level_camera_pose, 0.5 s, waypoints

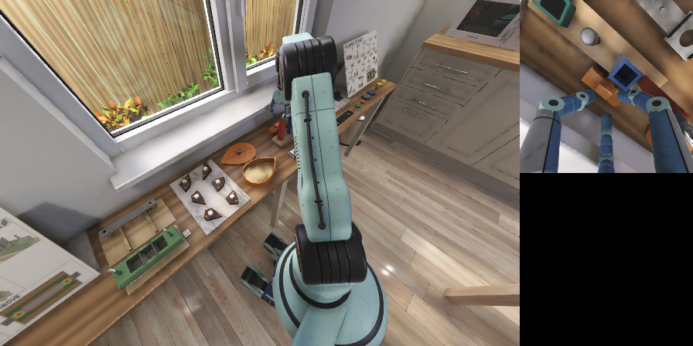R 106 516 734, 4 99 11, -62 11 -78, 38, tips 0 -27 146, 23 13 146, -23 14 147. Base. Camera 628, 0 81 59, 100 0 0
R527629433504599511438511422038t500500500i500500500m500500500 B500500500

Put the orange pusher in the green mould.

R525645439503599512438511422038
